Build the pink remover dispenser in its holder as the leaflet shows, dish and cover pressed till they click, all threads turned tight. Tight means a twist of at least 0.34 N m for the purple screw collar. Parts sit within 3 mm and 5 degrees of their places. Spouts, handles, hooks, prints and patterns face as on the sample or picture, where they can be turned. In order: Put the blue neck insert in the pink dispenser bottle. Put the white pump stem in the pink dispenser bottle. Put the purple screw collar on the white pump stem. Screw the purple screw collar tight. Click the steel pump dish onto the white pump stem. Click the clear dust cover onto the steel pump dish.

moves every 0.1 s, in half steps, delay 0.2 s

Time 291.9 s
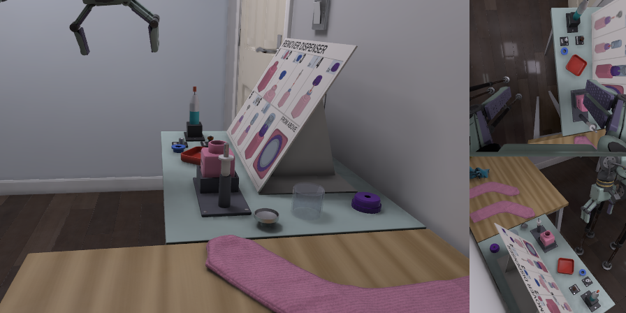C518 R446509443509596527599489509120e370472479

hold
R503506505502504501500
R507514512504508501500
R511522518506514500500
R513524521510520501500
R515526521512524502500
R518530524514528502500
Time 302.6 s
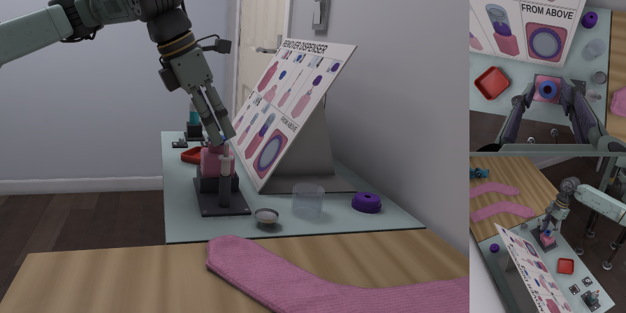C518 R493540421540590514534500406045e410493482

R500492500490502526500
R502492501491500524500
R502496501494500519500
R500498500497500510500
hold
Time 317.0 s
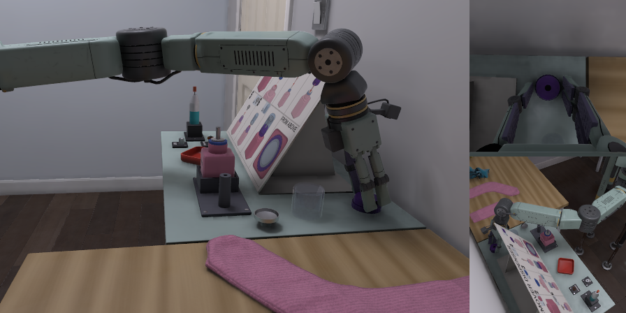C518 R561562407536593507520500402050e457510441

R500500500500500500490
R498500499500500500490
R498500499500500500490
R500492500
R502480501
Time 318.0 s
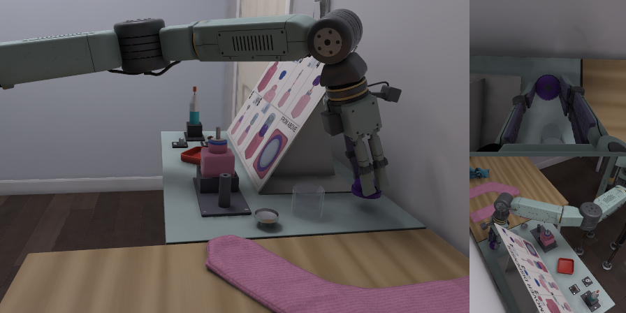C518 R559553407536593508522500402043e456506442

R407448489499488502500e462468549
R399458495499486502500
R398462505499486502500
R401462518499486504500
R404462536499486504500
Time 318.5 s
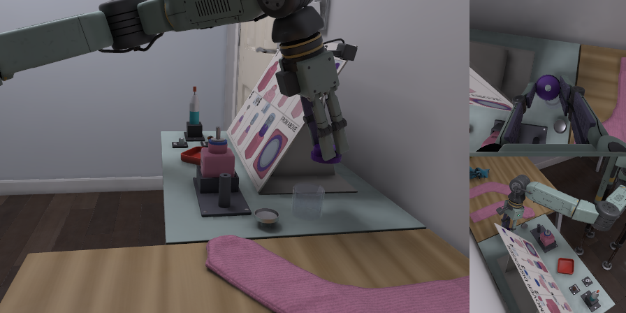C518 R537538405535593512533500406043e447496453

R409462552499486502500
R418464563499488502500
R428470566501488502500
R437478563501490502500e441496543
R452490548499492502500
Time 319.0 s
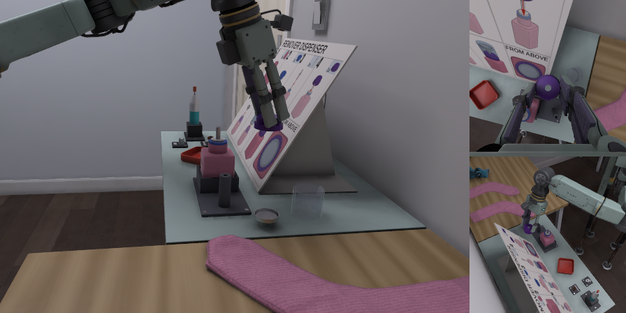C518 R513528417533593516544499410043e431489468

R466504538499494502500
R482508520
R493506508
R499502502
hold
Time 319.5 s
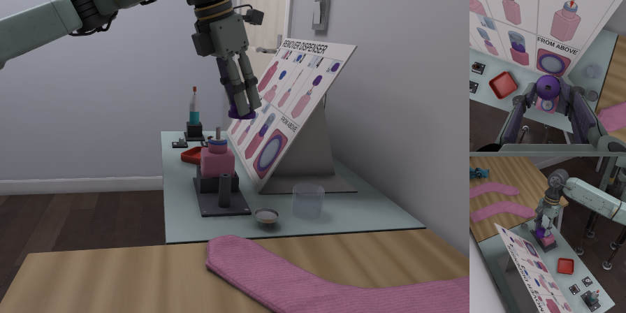C518 R504527427532593518549500413043e419489476

hold
R491502495
R484506491
R477508487
R473510486
R471510485
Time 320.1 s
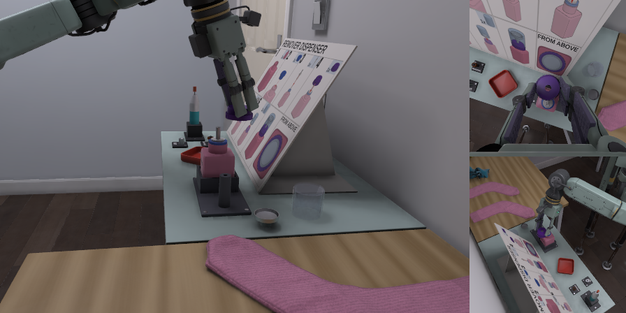C518 R501528426532593518548500413043e418489477

R470510483
R473514486
R478520489
R487528494
R497532497
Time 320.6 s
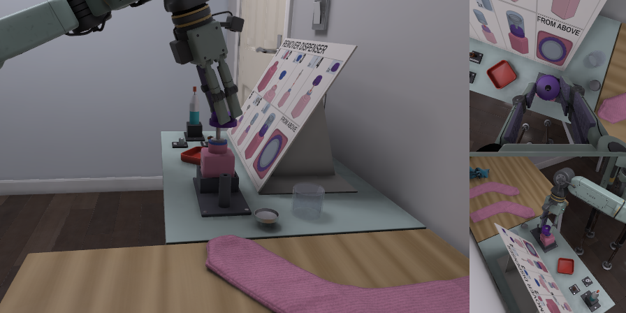C518 R495531422532593518548500413043e416489478

R500532500
R500526500
R500518500
R500516500
hold
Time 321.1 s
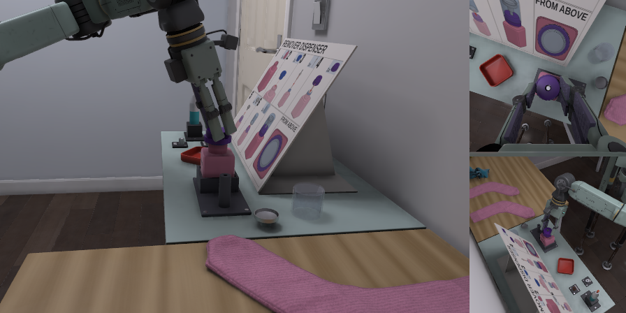C518 R493538421531593518549500413043e416492479

hold
R500502500500500500520
R500502500498494501500
R500502500487470500500
R502504501477442501500
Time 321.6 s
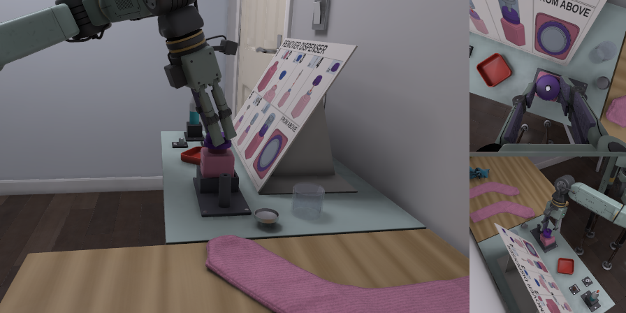C518 R493540421532593517549500413044e416493479

R504506501470418503500
R504508501467406507500e516510494
R502506501469402507500e514506494
R502506501472400508500
R502506501476398511500
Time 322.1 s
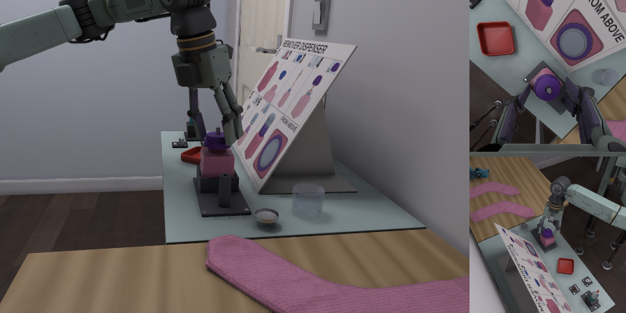C518 R494541422521597512587487452063e418494478

R502506501479400513500
R501506502485408514500e513498491
R502504501490422514500
R502504501493454508500
R502502501498482501500
